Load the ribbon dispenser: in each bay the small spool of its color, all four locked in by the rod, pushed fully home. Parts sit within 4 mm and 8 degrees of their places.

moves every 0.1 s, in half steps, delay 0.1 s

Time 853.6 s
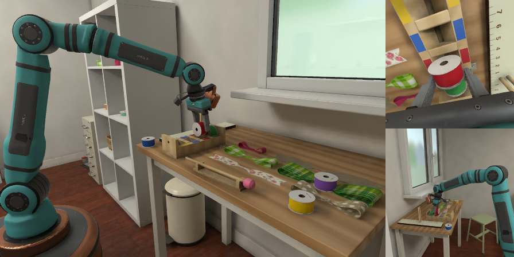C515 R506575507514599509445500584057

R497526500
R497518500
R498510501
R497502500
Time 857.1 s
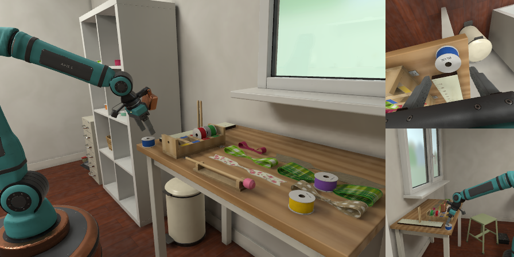C515 R447578516533591524439501580078

R498534501
R498526501
R497520500
R499512498
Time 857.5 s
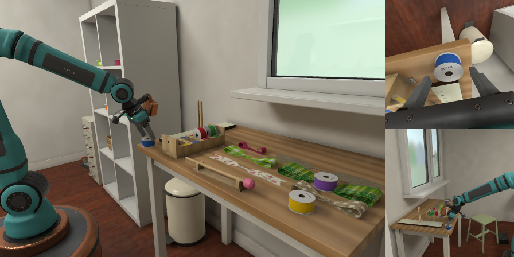C515 R447584516533591524439500580078

R499506498
hold
hold
R499498498500500500477
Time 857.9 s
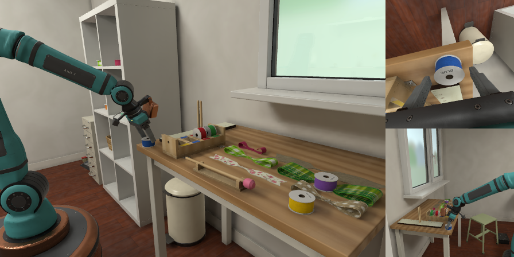C515 R447586516533591524439501580078

hold
hold
hold
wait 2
R501486492
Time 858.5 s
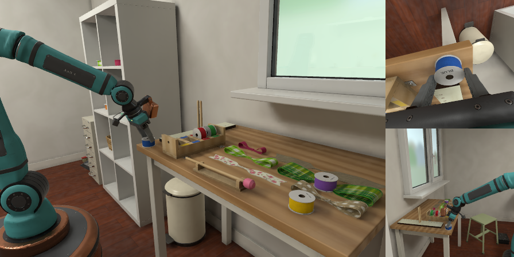C515 R447586516532591524439500580057

R503474478
R512460449
R522456422
R530456399
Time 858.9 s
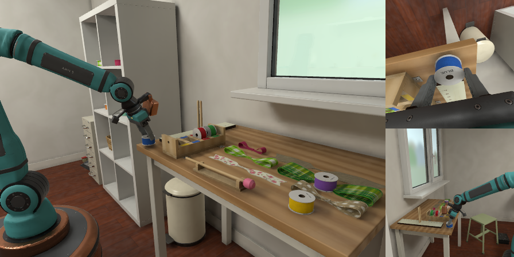C515 R449582511532591524439500579057

R535458390
R539462384
R542466385
R543472394
